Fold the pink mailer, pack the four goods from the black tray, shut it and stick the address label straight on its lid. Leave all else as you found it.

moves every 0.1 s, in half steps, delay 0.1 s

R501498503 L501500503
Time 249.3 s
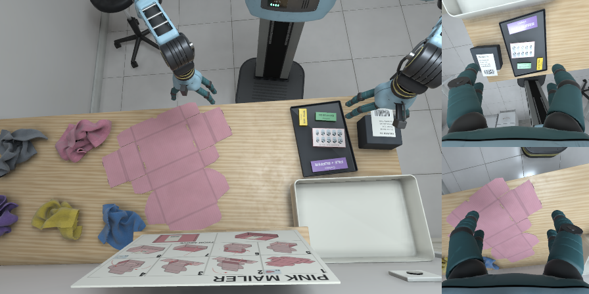C573 R466694350500600500599500484112t519434631i519566631m481566631r481434631e437651419 L597676320500600500401500516112t519566631i519434631m481434631r481566631e639635383

R501494503 L501494503
R501480503e501482496 L501482503e497484497
R501462503e501464496 L501462503e497464497
R501442503e501446496 L501444503e496446499
R501432503e503438497 L501432503e494440498
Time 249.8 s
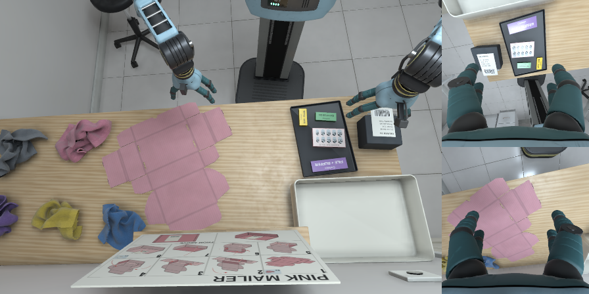C573 R466690350500600500599500484112t519434631i519566631m481566631r481434631e437647419 L597672320500600500401500516112t519566631i519434631m481434631r481566631e639631383

R501430503e503438497 L501430503e493440497
R501436503e503440497 L501434503e494442498
R501442503e501444496 L501442503e496444499
R499452502e501446498 L501452503e499448497
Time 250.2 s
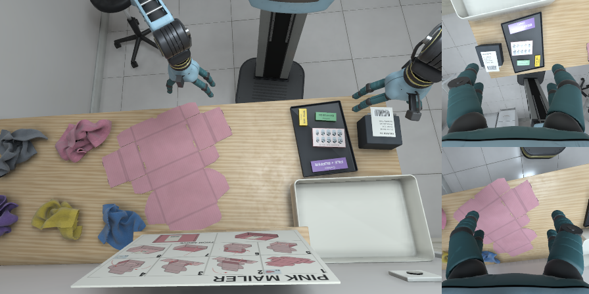C573 R466679350500600500599500484112t519434631i519566631m481566631r481434631e437637419 L597661320500600500401500515112t519566631i519434631m481434631r481566631e638621383

R499468502e499460497 L501468503e501460496
hold
R501494503
hold
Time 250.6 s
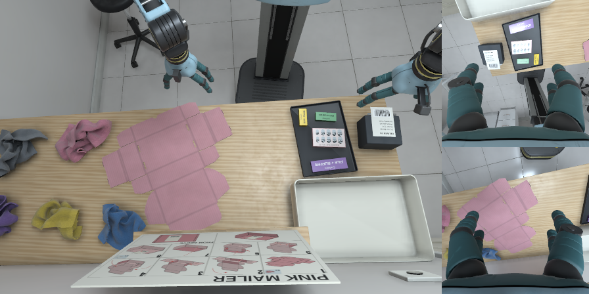C573 R466674350500600500599500484112t519434631i519566631m481566631r481434631e436632419 L597656320500600500401500516112t519566631i519434631m481434631r481566631e639616383

hold
hold
hold
B501497501
B502490503
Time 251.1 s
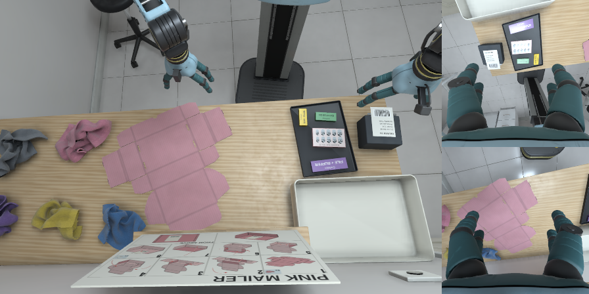C573 R466674350500600500599500484112t519434631i519566631m481566631r481434631e436632419 L597656320500600500401500515112t519566631i519434631m481434631r481566631e639616383

B504481505
B507471507
B509462509
B511454511
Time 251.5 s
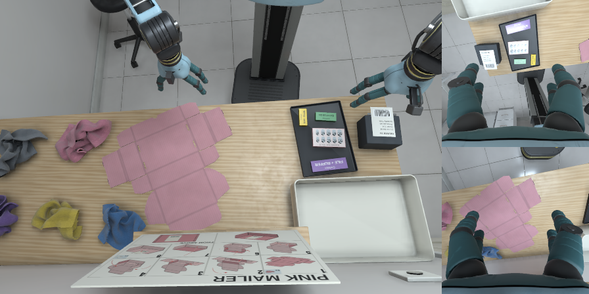C573 R458674347500600500599500486112t519434631i519566631m481566631r481434631e426632416 L589656320500600500401500514112t519566631i519434631m481434631r481566631e629616384

L495498502 B513448513
B514442515
B515438517
B516434517
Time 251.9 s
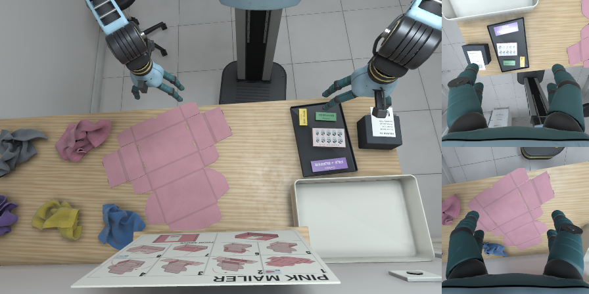C573 R438674341500600500600500490112t519434631i519566631m481566631r481434631e404632409 L571657320500600500400500509112t519566631i519434631m481434631r481566631e608616385

B517432517
B517431517
B516432518
B516434517
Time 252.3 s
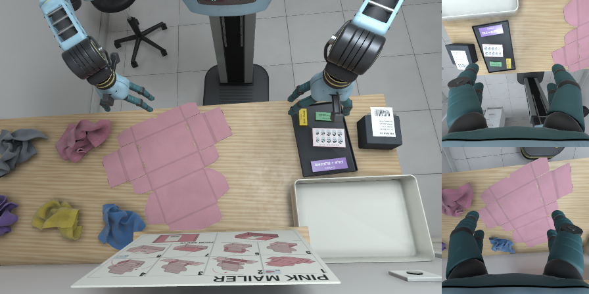C573 R418674334500600500600500495112t519434631i519566631m481566631r481434631e384632401 L551656318500600500400500505112t519566631i519434631m481434631r481566631e589616385

B515438516
B514443514
B512448513
B511455512
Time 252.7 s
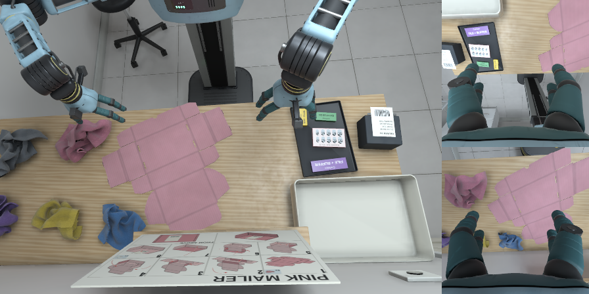C573 R396674325500600500600500500112t519434631i519566631m481566631r481434631e356632389 L529656316500600500400500500112t519566631i519434631m481434631r481566631e562616384

B509463510
B507472507
B504481505
B502491503
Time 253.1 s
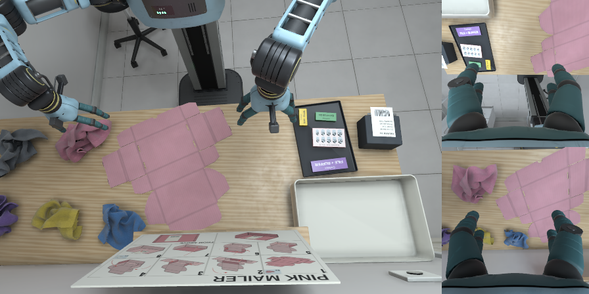C573 R386674320500600500600500502112t519434631i519566631m481566631r481434631e345632383 L520656314500600500400500498112t519566631i519434631m481434631r481566631e551616383

hold
hold
hold
hold
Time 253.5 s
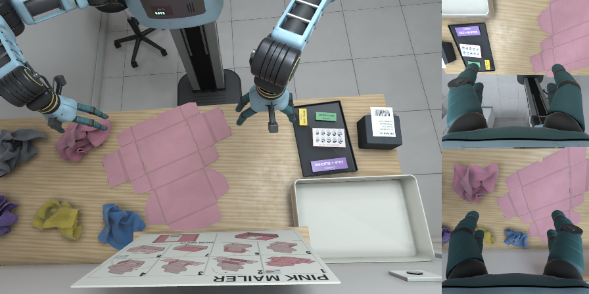C573 R387674320500600500600500502112t519434631i519566631m481566631r481434631e344632383 L520656314500600500400500498112t519566631i519434631m481434631r481566631e550616383

hold
hold
hold
hold
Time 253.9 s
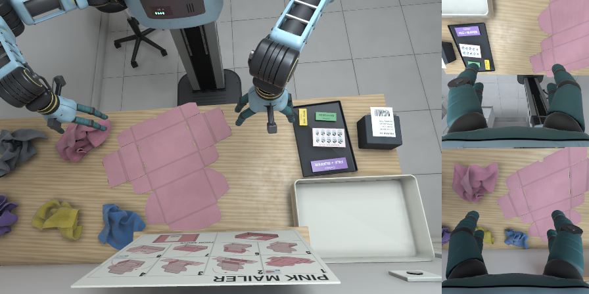C573 R386674320500600500600500502112t519434631i519566631m481566631r481434631e344632383 L520656314500600500400500498112t519566631i519434631m481434631r481566631e550616383

L501500503
L491508501500500504500
L471524497502500512500
L443546492501498524500
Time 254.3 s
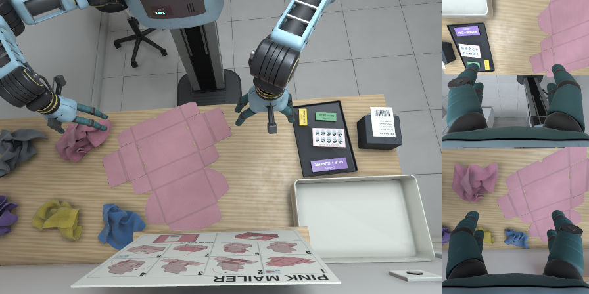C573 R386674320500600500600500502112t519434631i519566631m481566631r481434631e344632383 L518658314498600501400498498112t519566631i519434631m481434631r481566631e550616383

L412570488504496538500
L382590489507490552500e501548470
L350604493512482567500e500560463
L322608502519472581500e502572464
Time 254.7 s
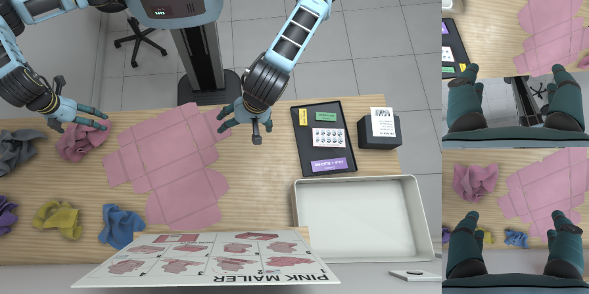C573 R386674320500600500600500502112t519434631i519566631m481566631r481434631e344632383 L501671312474596504404474493112t519566631i519434631m481434631r481566631e550623378

L304604510530458592500
L300594514543440601500
L308582511559422606500
L330578500577404604500
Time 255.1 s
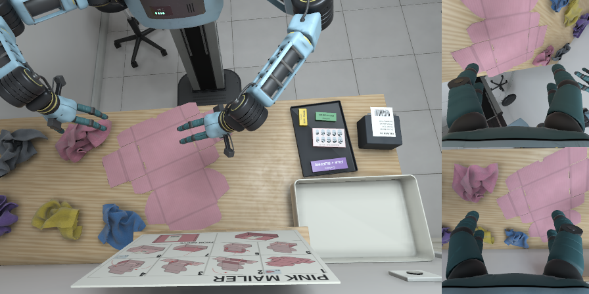C573 R386674320500600500600500502112t519434631i519566631m481566631r481434631e344632383 L467686313428569507435436459112t519566631i519434631m481434631r481566631e550639372

L363584488596386599500e509642495
L404606476616372588500
L451628467635362576500
L495632455652354566500
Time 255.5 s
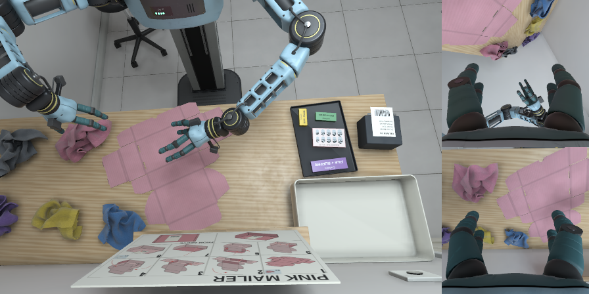C573 R386674320500600500600500502112t519434631i519566631m481566631r481434631e344632383 L448698310407531483501455411112t519566631i519434631m481434631r481566631e551655371

L534614443666350565500
L561588440671346567500e494558515
L575572457671344569500e491536507
L582568490665344566500e488524502
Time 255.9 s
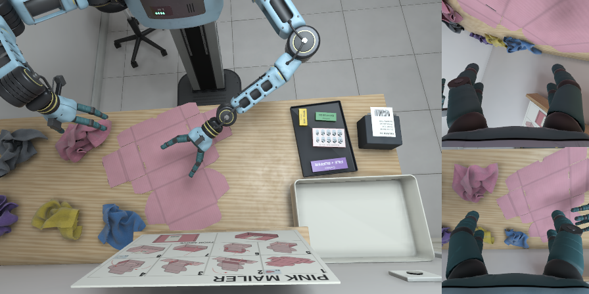C573 R386674320500600500600500502112t519434631i519566631m481566631r481434631e344632383 L455717298434542438573556460112t519566631i519434631m481434631r481566631e551672375

L580568532655346560500e488514497
L572566574644352549500e486514497
L561556606631362533500e485510494
L552540627619374520500
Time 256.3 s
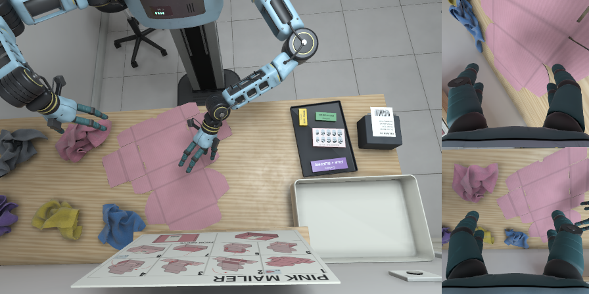C573 R386674320500600500600500502112t519434631i519566631m481566631r481434631e344632383 L466727303464574444545567559112t519566631i519434631m481434631r481566631e550674375

L546522637607388507500
L541506635594404497500
L536494625581420487500
L532486608565436483500
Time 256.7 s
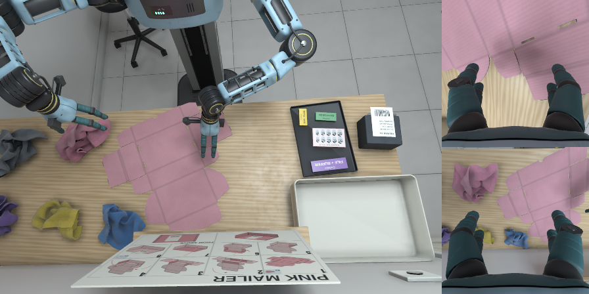C573 R386674320500600500600500502112t519434631i519566631m481566631r481434631e344632383 L475732328486598484486514598112t519566631i519434631m481434631r481566631e549676375

L527482588551452482500
L521482567538466485500
L514486545524480488500
L508492523513490494500
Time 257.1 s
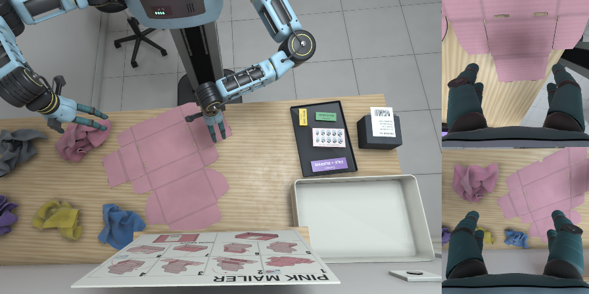C573 R386674320500600500600500502112t519434631i519566631m481566631r481434631e344632383 L479730339495600504465494594112t519566631i519434631m481434631r481566631e548676375

hold
L500498504503498499500
hold
L501498503
